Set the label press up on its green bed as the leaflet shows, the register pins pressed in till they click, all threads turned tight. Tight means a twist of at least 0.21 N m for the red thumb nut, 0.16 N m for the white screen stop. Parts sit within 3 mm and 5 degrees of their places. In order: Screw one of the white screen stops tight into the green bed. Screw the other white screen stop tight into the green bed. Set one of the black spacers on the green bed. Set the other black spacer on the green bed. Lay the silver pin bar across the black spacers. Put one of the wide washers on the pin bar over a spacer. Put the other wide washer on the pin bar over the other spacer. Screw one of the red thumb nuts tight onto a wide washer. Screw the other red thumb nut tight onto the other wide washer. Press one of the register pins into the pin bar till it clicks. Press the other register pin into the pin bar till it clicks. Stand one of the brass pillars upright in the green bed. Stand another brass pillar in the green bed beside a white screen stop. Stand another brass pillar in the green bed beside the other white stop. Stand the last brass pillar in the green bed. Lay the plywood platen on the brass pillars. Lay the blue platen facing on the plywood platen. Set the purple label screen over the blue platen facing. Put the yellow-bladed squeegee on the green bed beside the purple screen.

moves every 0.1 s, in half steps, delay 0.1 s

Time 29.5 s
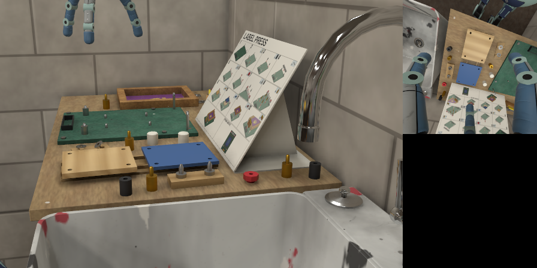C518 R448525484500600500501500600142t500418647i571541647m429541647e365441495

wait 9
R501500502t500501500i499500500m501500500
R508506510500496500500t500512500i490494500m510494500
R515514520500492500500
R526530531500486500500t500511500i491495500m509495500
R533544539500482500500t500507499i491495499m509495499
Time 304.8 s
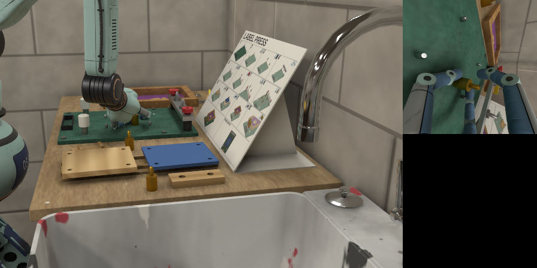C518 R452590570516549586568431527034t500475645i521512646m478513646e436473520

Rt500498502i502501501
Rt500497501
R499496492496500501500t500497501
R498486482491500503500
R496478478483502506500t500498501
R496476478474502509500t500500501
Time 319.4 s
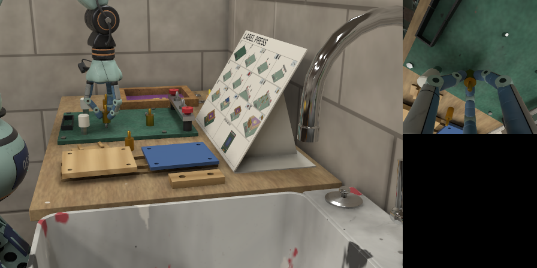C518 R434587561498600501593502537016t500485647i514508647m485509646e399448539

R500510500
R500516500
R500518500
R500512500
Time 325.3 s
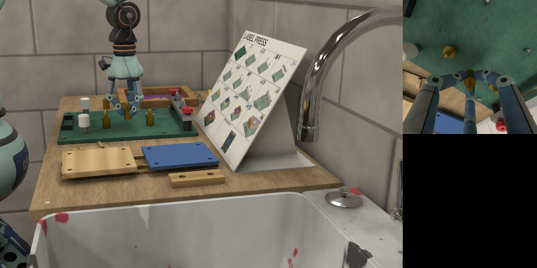C518 R447584564500600499593500537017t500484646i514508646m486509646e404450539

R426494590
R428498578
R447508555
R467516533
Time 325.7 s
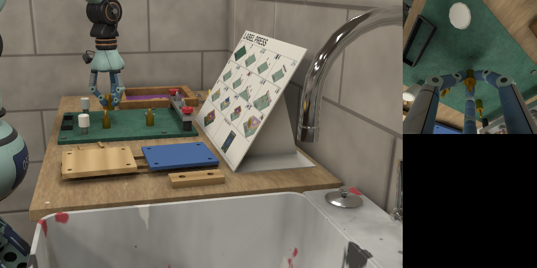C518 R431583582501600499593500537016t500484646i514508646m486509646e398449545

R484514514
hold
hold
R500498500
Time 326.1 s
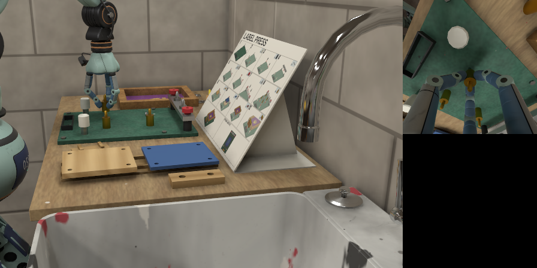C518 R428585585500600500593500537016t500485646i514508646m486509646e399450548

hold
R498504501499500503500
R498510501496500501500
R500510500i488493494m513491493
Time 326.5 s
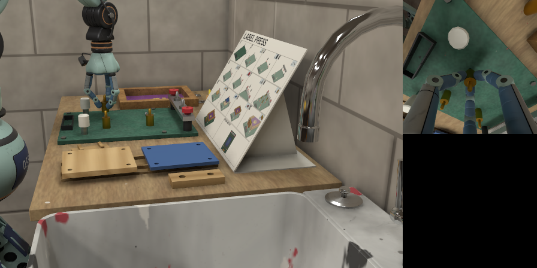C518 R428586585499600499593501537016t500485646i514508646m486509646e399451549

R500506500498500501500
R499506498
R500510500
R500516500
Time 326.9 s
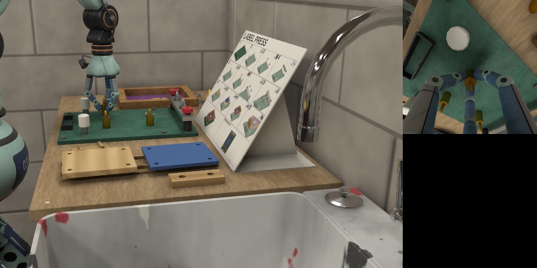C518 R428588585499600498593502537017t500484646i514508646m486509646e401452551

R500518500
R500512500
hold
hold
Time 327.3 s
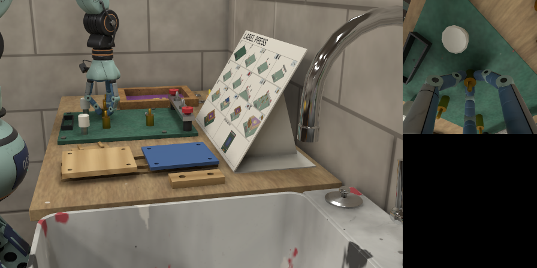C518 R428591585499600498593502537016t500484646i514508646m486508646e402453552

Rt500505498i494497497m507495497
R500500500t500499500i499500500m501500500
R500498500t500498500i502501500m498501500
R500494500t500496500i504502500m496502500
R500480500t500492500i507504500m493504500
R500464500t500492500i507504500m493504500
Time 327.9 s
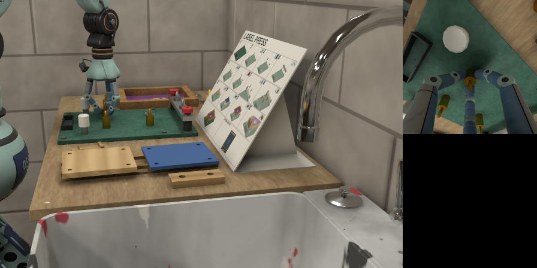C518 R428589585499600498593502537025t500480647i518510646m482511647e401452551

R498452507i505503500m496503500
R496450518t500498500m498501500
R492468549
R487488583502500499500
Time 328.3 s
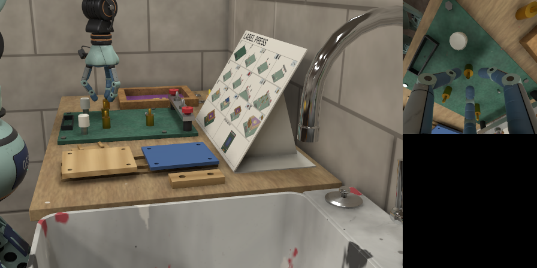C518 R427579590499600498593502537036t500474647i523513646m478513647e396449548

R486500605
R483506610
R482510606503500501500
R483510597504500501500
